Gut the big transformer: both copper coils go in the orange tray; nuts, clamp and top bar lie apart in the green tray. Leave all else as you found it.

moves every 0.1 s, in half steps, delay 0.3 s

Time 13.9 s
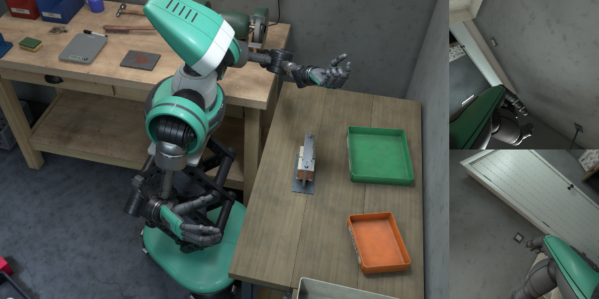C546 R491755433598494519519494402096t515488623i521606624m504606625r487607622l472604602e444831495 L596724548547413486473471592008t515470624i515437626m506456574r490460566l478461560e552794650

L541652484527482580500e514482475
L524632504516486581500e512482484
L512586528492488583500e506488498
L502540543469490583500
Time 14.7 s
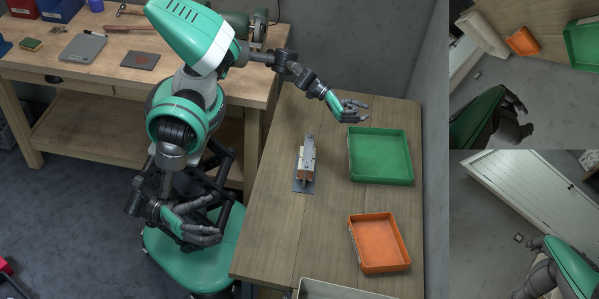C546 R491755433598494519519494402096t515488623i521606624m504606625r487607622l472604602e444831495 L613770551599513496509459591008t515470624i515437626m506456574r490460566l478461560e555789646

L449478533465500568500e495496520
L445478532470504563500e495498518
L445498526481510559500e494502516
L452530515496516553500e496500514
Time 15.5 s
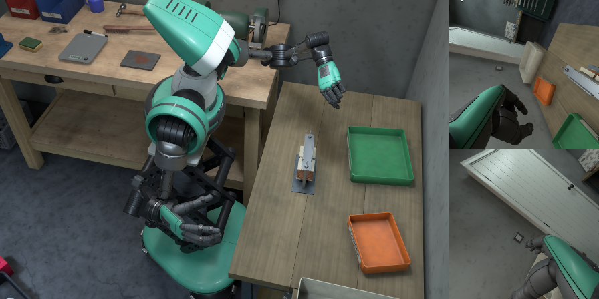C546 R491755434598494519519494402096t515488623i521606624m504606625r487607622l472604602e444831495 L591775562547585476529511595008t515470624i515437626m506456574r490460566l478461560e553790653

L470554513508522535500e496500509
L475542513505520532500e496498509
L479534512502516529500e496498507
L480526512501512525500e498500507
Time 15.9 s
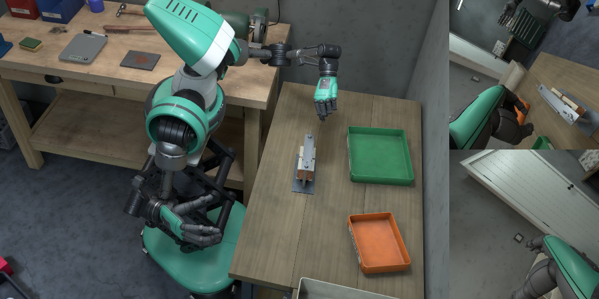C546 R491755433598494519519494402096t515488623i521606624m504606625r487607622l472604602e444831495 L583790565516596478542514590008t515470624i515437626m506456574r490460566l478461560e552790656

L484520511500510521500e498500507
L488516510500508516500e499500504
L492510508499506513500e499500502
L493508506499504511500e499500502
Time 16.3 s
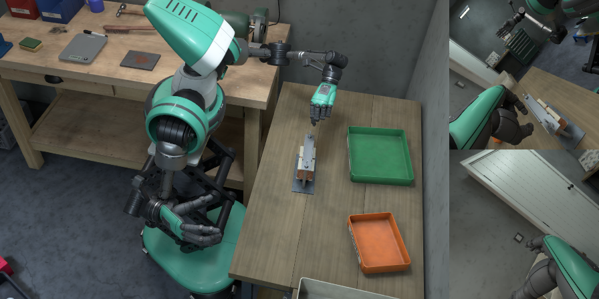C546 R491755433598494519519494402096t515488623i521606624m504606625r487607622l472604602e444831495 L578797567495597478548522585008t515470624i515437626m506456574r490460566l478461560e551790658

L497504503500502506500
hold
hold
L499502498501506498500
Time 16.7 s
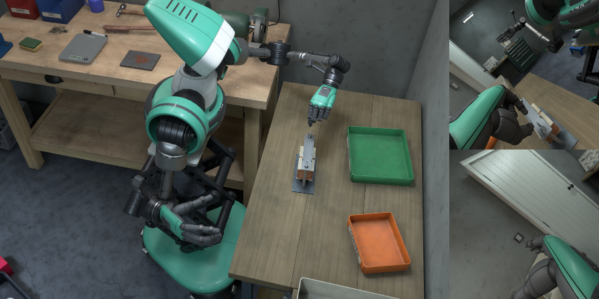C546 R491755433598494519519494402096t515488623i521606624m504606625r487607622l472604602e444831495 L576798569487597478549526583008t515470624i515437626m506456574r490460566l478461560e551790658

L499506498505514495500
L499512496508520492500
L498514494508526492500
L499514496509528489500
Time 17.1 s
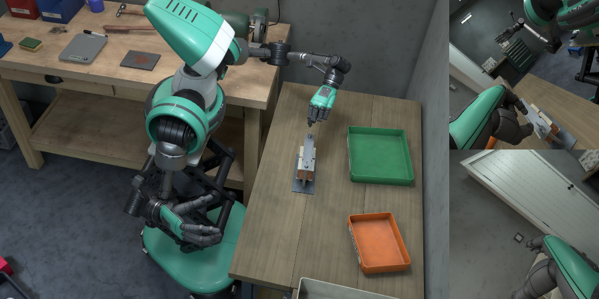C546 R491755434598494519519494402096t515488623i521606624m504606625r487607622l472604602e444831495 L576799568488597480553524581008t515470624i515437626m506456574r490460566l478461560e552789656

L497516497509530489500
L497514497509530489500
L499516496509530489500
L499514496509528489500
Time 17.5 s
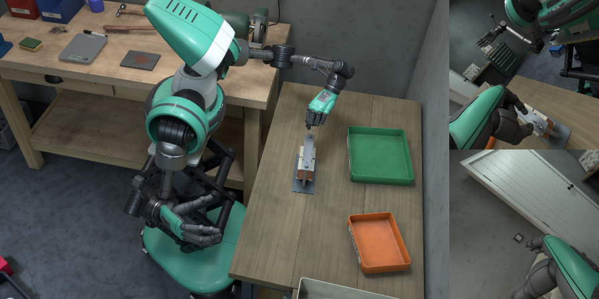C546 R491755433598494519519494402096t515488623i521606624m504606625r487607622l472604602e444831495 L576802568492599488570514570008t515470624i515437626m506456574r490460566l478461560e555788650

L496516495510528491500
L497512497508522492500e509484481
L499508498507516494500e507482490
L500504500503508497500e505488495
